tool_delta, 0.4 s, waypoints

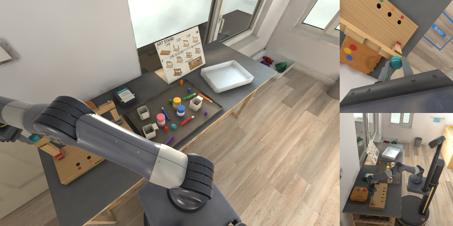R -565 549 281, 0 100 0, -1 0 -100, 30. Base. Camera 784, 0 80 60, 100 0 0

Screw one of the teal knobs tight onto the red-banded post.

R500500500500500498515 B500500500
